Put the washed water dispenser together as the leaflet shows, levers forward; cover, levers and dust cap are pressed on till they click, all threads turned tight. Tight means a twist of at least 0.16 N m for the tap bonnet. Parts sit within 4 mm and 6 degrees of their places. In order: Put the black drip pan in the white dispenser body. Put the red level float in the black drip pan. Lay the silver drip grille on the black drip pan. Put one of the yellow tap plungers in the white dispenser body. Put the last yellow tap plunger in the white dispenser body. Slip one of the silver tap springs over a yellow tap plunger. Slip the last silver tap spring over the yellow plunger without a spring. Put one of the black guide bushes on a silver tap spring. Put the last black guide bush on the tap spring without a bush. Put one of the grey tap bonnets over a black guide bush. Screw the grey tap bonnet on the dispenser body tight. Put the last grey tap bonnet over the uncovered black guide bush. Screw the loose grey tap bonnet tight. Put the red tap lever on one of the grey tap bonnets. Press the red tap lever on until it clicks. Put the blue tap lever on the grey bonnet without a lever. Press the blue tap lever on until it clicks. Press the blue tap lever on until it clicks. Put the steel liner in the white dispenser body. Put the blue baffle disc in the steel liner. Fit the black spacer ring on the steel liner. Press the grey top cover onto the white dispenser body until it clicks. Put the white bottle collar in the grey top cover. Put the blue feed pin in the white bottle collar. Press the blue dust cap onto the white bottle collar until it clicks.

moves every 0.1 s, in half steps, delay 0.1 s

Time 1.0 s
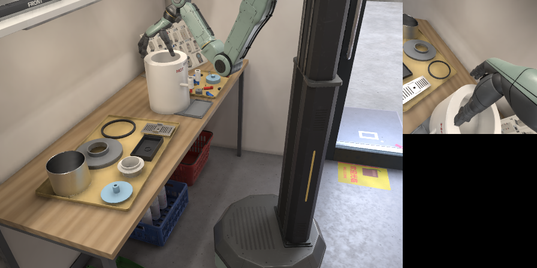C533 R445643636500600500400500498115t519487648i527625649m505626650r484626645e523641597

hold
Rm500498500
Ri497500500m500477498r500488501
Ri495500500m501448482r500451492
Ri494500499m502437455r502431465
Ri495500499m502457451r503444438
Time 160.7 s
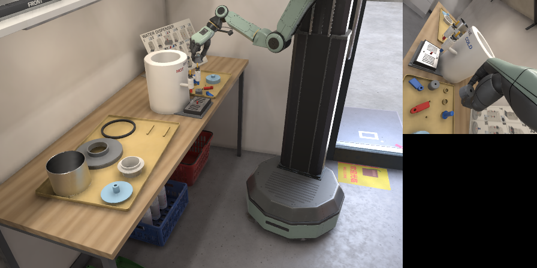C533 R489672697472596509427485433019t520529649i520581650m508554576r487552568e589643667

R525434403
R521438403
R515440402498498500500
R503446396
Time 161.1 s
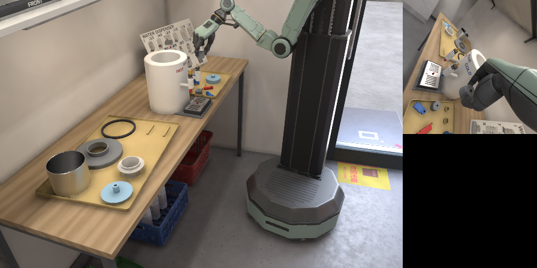C533 R495658676473596509428486432019t520529649i520581650m508554576r487552568e594647658

R491456390
R475468389
R463482391498498500500
R457494401
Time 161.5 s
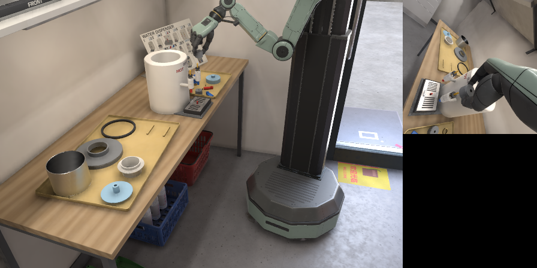C533 R491649652473596509428486432019t520529649i520581650m508554576r487552568e593647652

R460504413
R468512431
R477516453
R487520474
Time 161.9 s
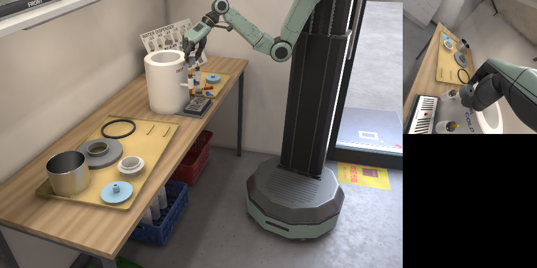C533 R483650634473596508428486432019t520529649i520581650m508554576r487552568e588646646

R496526492
R500520500
hold
hold
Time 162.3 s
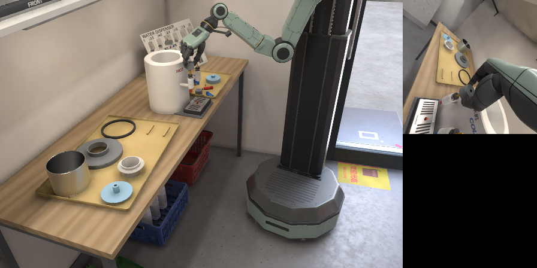C533 R482655632473596508429485432019t520529649i520581650m508554576r487552568e590647645

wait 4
R500502500
R498506500504500496500
R498510500
R500510500502500498500
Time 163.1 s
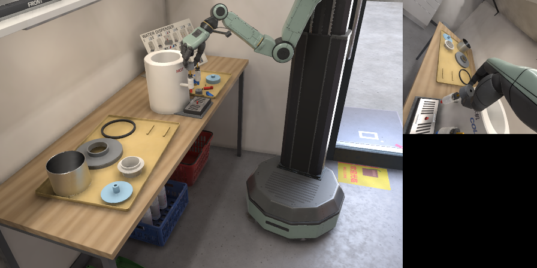C533 R482655632474596509428487432019t520529649i520581650m508554576r487552568e589646645

R500510500
R500510498
R502510498
R500510500
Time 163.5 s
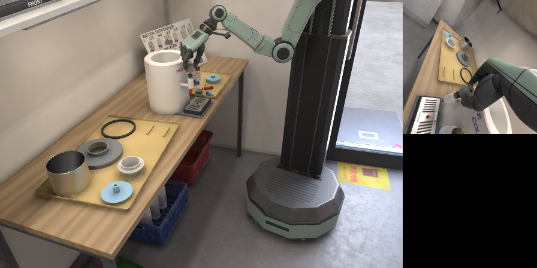C533 R482658632475596510428488431019t520529649i520581650m508554576r487552568e590647645

R500512500
R500512500
R500510500
R500510500
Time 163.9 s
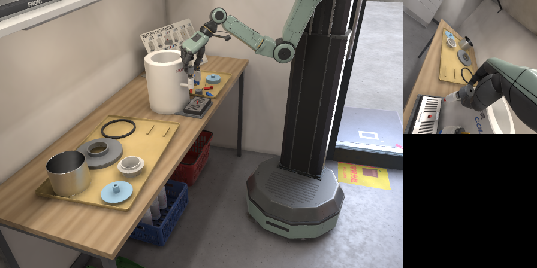C533 R482660632475596510428488431019t520529649i520581650m508554576r487552568e591647644

R500510500
R500510500
R500510500
R502512500
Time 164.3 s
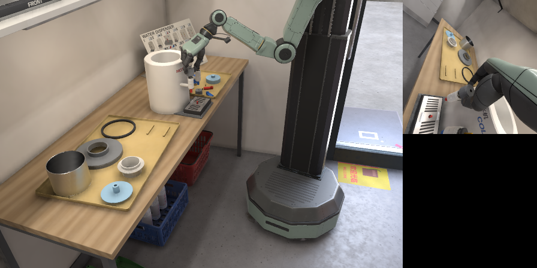C533 R482663632475596510428488431019t520529649i520581650m508554576r487552568e592647644

R502512500
R500510500
R500510500
R500510500
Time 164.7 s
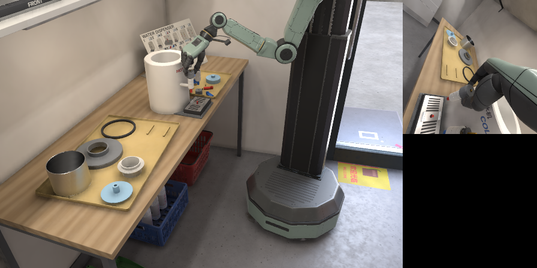C533 R482665632475596509428488431019t520529649i520581650m508554576r487552568e593648644

R500508500
R500506500
hold
hold
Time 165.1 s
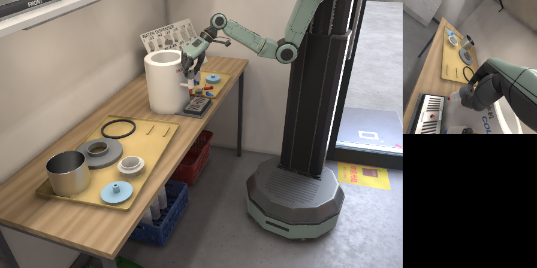C533 R482666632474596510428488431019t520529649i520581650m508554576r487552568e593648644

R500506500500514498500
R500506500500528498500
R500506498500540500500
R498506498502546500500
